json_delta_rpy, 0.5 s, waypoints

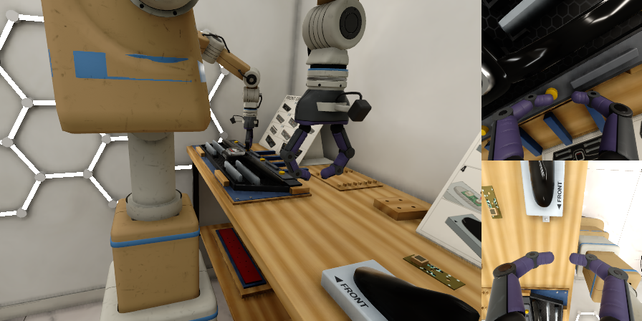R 255 -259 173, 0 0 -100, -100 -1 0, 21, tips 0 -19 130, 0 19 130. L 410 479 40, 0 -1 -100, 46 89 -1, 25, tips 0 22 130, 0 -19 126. Base. Camera -7 -637 328, 31 91 -27, 95 -31 3

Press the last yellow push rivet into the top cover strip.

{"right": {"position": {"x": 2.3, "y": 2.7, "z": 0.3}, "rotation": {"roll": 0.3, "pitch": -0.1, "yaw": 0.0}, "thumb": {"thumb_x": 0.0, "thumb_y": 0.1, "thumb_z": 0.0}, "index": {"index_x": 0.0, "index_y": 0.7, "index_z": 0.1}}, "left": {"position": {"x": -0.7, "y": 1.7, "z": 27.0}, "rotation": {"roll": 0.8, "pitch": -0.2, "yaw": 0.2}, "grip": 0.62, "thumb": {"thumb_x": 0.0, "thumb_y": 20.0, "thumb_z": 14.2}, "index": {"index_x": 0.0, "index_y": -35.2, "index_z": 22.7}}, "base": {"forward": 0.1, "left": 0.1, "turn_left": 0.0}}
